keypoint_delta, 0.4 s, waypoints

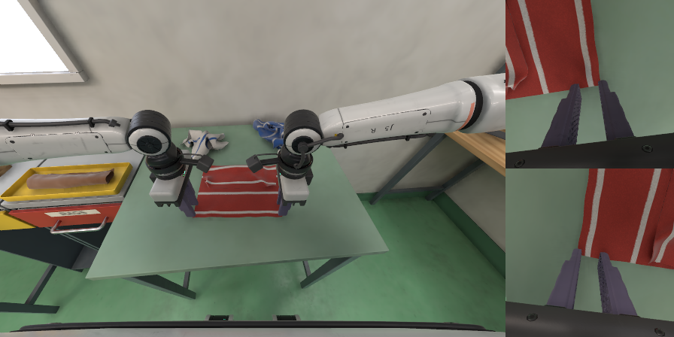R 85 434 243, 0 100 0, -1 0 100, 24. L -175 434 239, 0 100 0, 1 0 -100, 25. Base. Head 0 48. Camera 1314, 0 74 67, 100 0 0

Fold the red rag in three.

R501515501500500498500500498 L500515500500501501500501501 B500500500
